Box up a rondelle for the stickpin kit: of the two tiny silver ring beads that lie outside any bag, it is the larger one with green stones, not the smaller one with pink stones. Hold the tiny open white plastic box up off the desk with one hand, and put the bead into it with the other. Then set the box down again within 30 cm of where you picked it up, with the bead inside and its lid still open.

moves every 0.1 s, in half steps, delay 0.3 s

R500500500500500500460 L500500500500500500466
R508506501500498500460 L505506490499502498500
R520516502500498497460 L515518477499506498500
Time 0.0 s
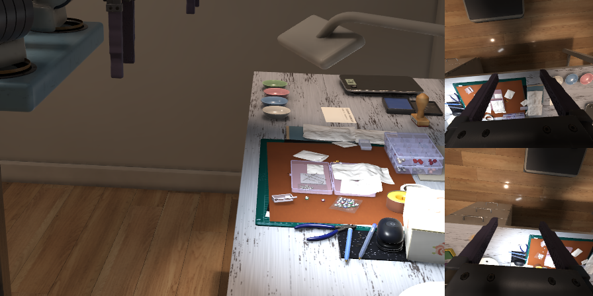C520 R465569520500600500506500600080e409471553 L486567646500600500506500600080e420472647

R538532505502494496467 L526534457496512495500
R554546505502492493500 L538550439495518494500
R568558506502490490500 L546562422494524492500
R577566508504488489500 L554570412492528491500
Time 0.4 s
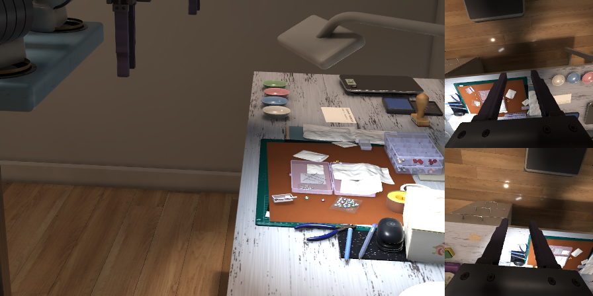C520 R467570520501600500506500600026e410471553 L487569644501600499508500600046e421472647

R583570509502488487500 L558574404491530489500
R586572509502486487500 L559576403490530488500
R586572509502486487500 L558578401488532486500
R586572509504486486500 L560576400488534486500
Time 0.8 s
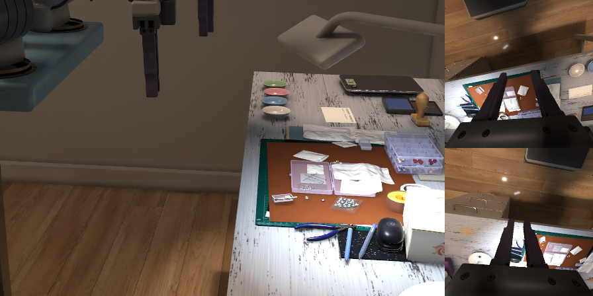C520 R478580521505600502500498600017e420473548 L495579631504600496522503598046e431474644

R586572509504484486500 L560578400488536486500
R586572509503484485500 L560578400488538486500
R586572509504484483500 L558578401487538485500
R587572510504484483500 L557576403487540485500
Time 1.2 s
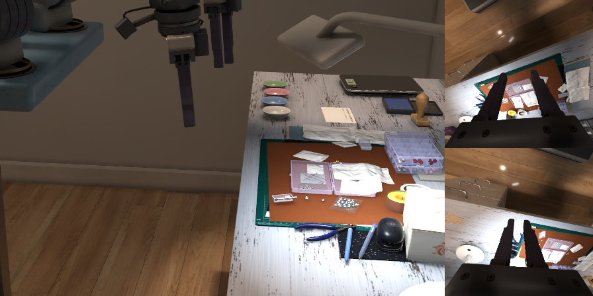C520 R492592523512599504491497600017e434477542 L505592615510599489540507592046e445479638

R586572509504482483500 L556574405486542483500
R587572510504480483500 L555572410486542483500
R587570510505480481500 L548568415486544483500
R587570510506478479500 L545564420487544482500
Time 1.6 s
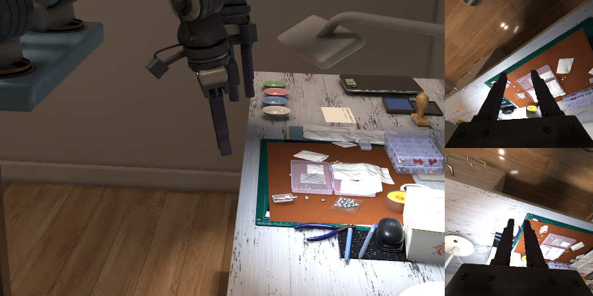C520 R507604524520598508482495598017e448485538 L514605598514597479560509580046e458488630

R587568510505476478500 L542560426489544483500
R587568510506474476500 L539556431487542485500
R581564510505472475500 L532552436486542483500
R576556509507472474500 L529548441486542483500
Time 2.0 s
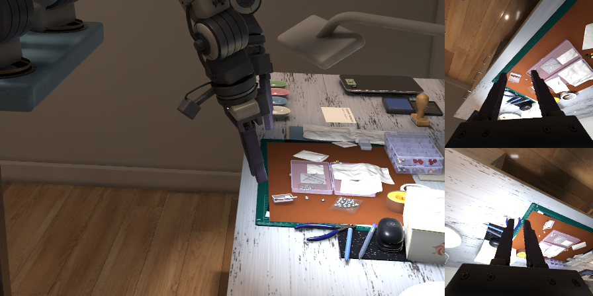C520 R521616526528595514469495595017e460495534 L522616584516594469578508562046e468499623

R565546508505474475500 L523542449487542485500
R550534507506476476500 L521536459488538486500
R536526506505480481500 L517534465491528489500
R528518505504484486500 L515536469
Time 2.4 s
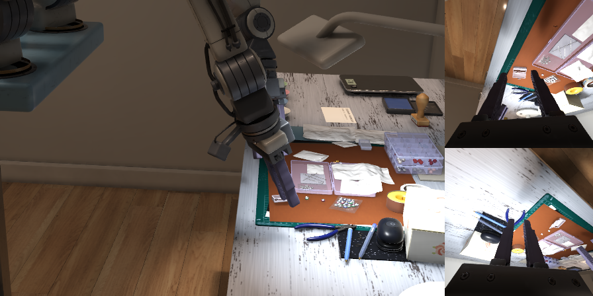C520 R534626528538590522455497589017e470508530 L528625574515590458591504541046e476509619

R521516503502490490500 L511534473
R517512501 L509528479
R511510501 L505518488
hold
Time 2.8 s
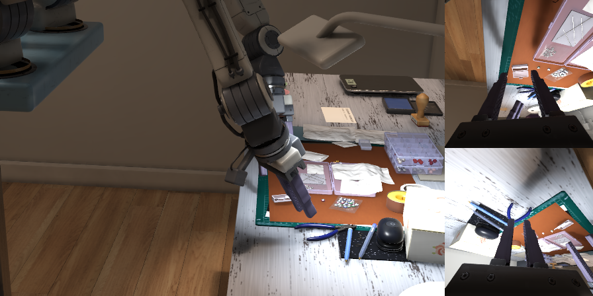C520 R541631529544585529445500583017e474516527 L531631568513587452596500527046e480518617

L500504497
hold
hold
hold
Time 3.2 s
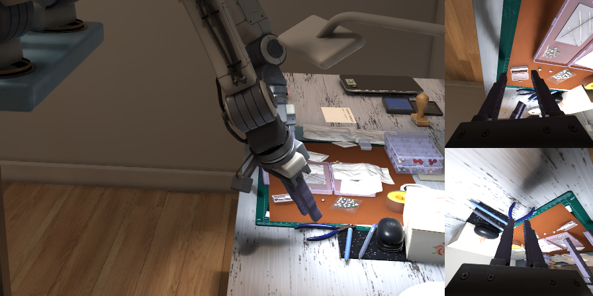C520 R542632529545584530444500583017e475518526 L532634566513587452596500527046e481522616

L502502496
L505508490
L508516485
L507522484500498500500
L506522485
L505520488
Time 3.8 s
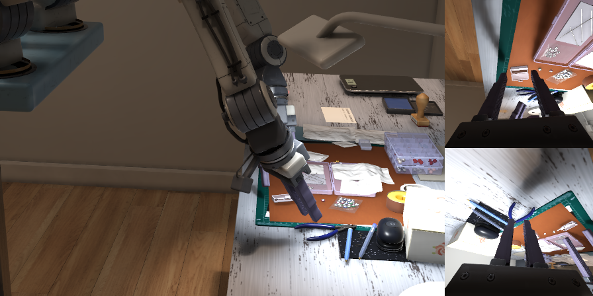C520 R542632529545584530444500583017e475518526 L532635565513587452596500527046e481523615

L505514490
L503512495
hold
hold
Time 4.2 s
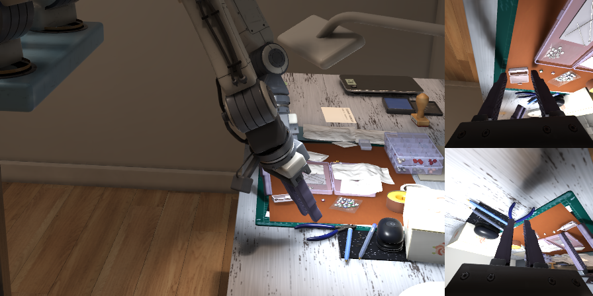C520 R542632529545584530444500583017e475518526 L533638563514587452596500528046e482526614

hold
hold
L500500500500500500497
L500500500500500500496
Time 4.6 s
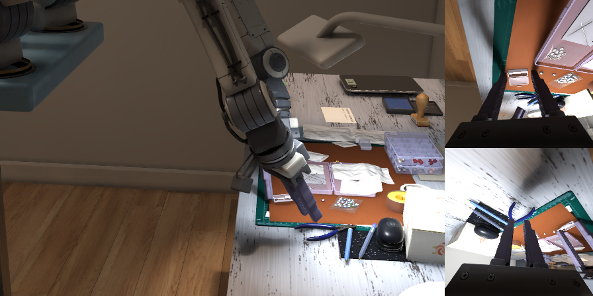C520 R542632529545584530444500583017e475518526 L533640562514587452596500528046e483528613

L500500500500500500497
hold
L500500500500500500497
hold
L500500500500500500497
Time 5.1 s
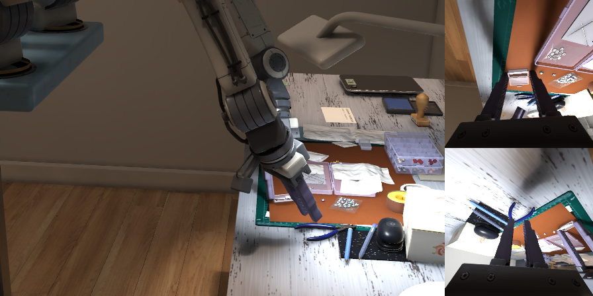C520 R542632529545584530444500583017e475518526 L533640562514587452596500528040e483528613

hold
L498494501
L497486503
L497476505500508500500
L498474510500518500500
L496472517500530500500
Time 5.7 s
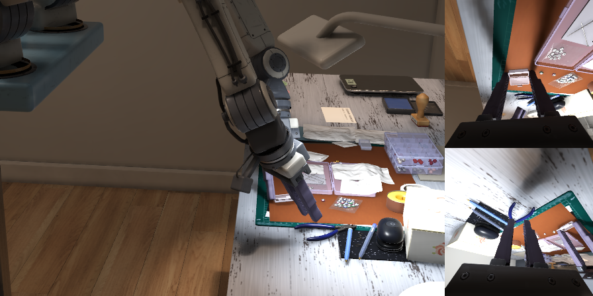C520 R542632529545584530444500583017e475518526 L533640562514587452596500528038e483528613

L491474526500538500500
R499498511 L487474534500544500500
R499498530 L485476541500548500500
R498498559 L486478548500548500500
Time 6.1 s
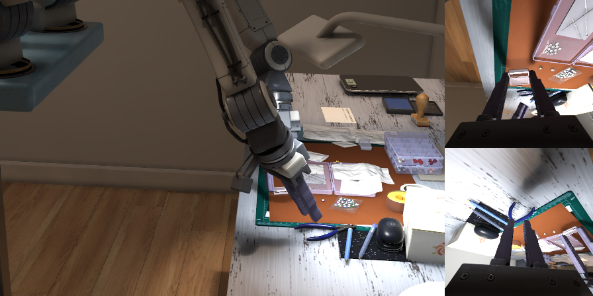C520 R542632529545584530444500583017e475518526 L533636563510587451598500520038e483526615

R498500588 L484482555500550500500
R497502612 L483486561500550500500
R500506628 L483488567500548500500
R501512625 L484492565501546502500
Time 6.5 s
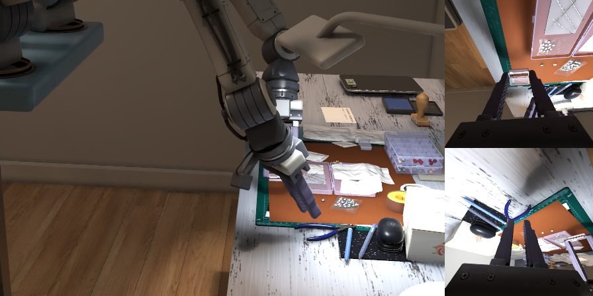C520 R542632533545584530444500583017e475518528 L531632569497587450600500494038e484525620

R505516608 L486492561501542502500
R507520580 L488496552500534500500
R508520553 L491496542500522500500
R507516530 L495498531500512500500
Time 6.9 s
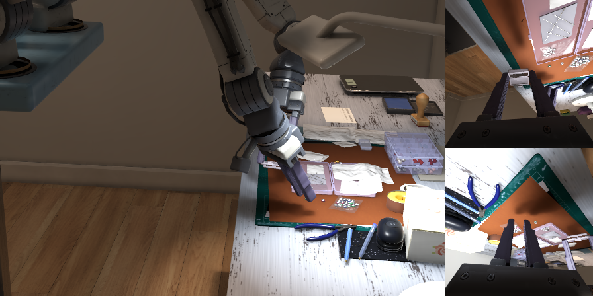C520 R542633552545584530444500583017e478516540 L528630580484587453594500467038e486525625

L497498518
hold
hold
hold
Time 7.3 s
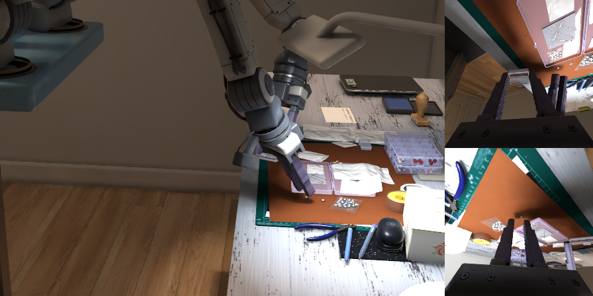C520 R544636563545584530444500583017e480518547 L527629587476587456588500453038e487526629

R500500500
hold
R501502502
R505504503
R507506505
R507508505
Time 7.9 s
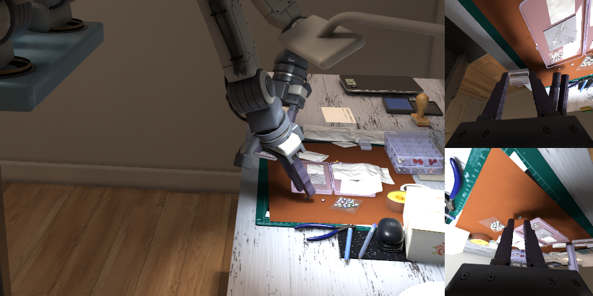C520 R544637564545584530444500583017e480518548 L526629588476587456588500452038e488526629

R505510506
R507510505
R505510503
R504510502
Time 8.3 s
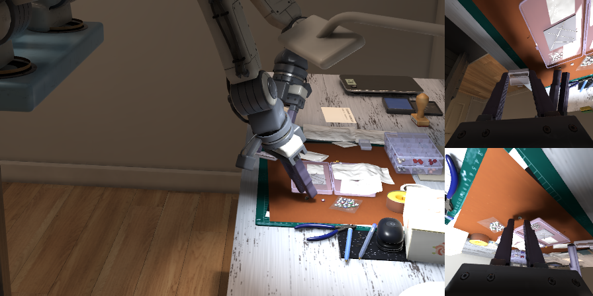C520 R545638565545584530444500583017e481519548 L526629588476587456588500452038e488526629

R501510502
R500508500
R500508500
R500506500
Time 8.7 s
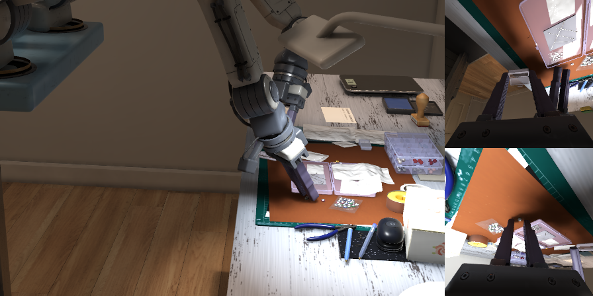C520 R546639565545584530444500583017e482521549 L526629588476587456588500452038e488526629

R500500500
hold
hold
hold
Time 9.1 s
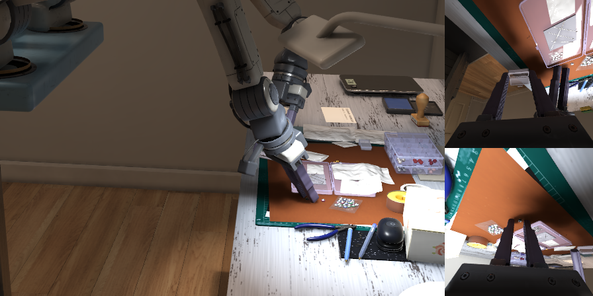C520 R546640565545584530444500583017e482522549 L526629588476587456588500452038e488526629

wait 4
R500500500500500500497
R500500500500500500496
hold
R500500500500500500497
hold
R500500500500500500497
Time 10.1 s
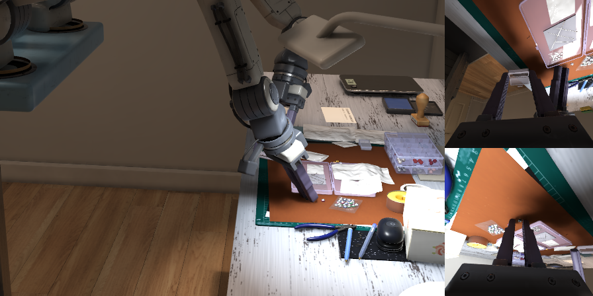C520 R546640565545584530444500583013e482522549 L526629588476587456588500452038e488526629

hold
hold
R500498500
R498490501
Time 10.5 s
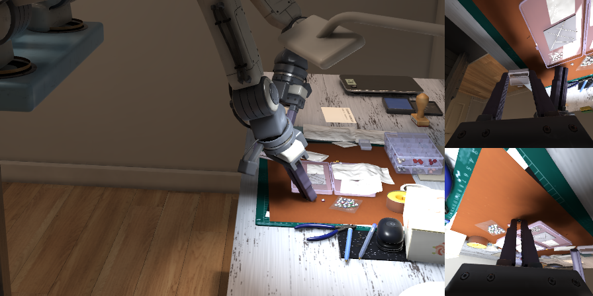C520 R546640565545584530444500583007e482522549 L526629588476587456588500452038e488526629

R494476502500498500500
R484456509498490501500
R470440517498480501500
R465442524498478501500
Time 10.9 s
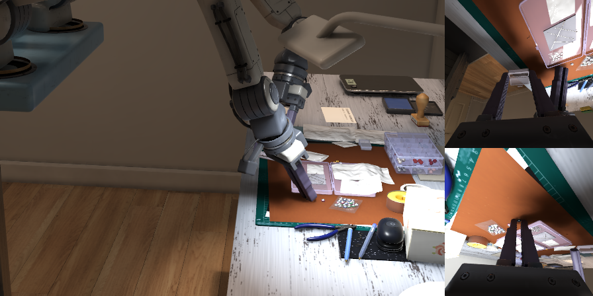C520 R546640565545584530444500583007e482522549 L526629588476587456588500452038e488526629

R471462519500484503500
hold
hold
hold
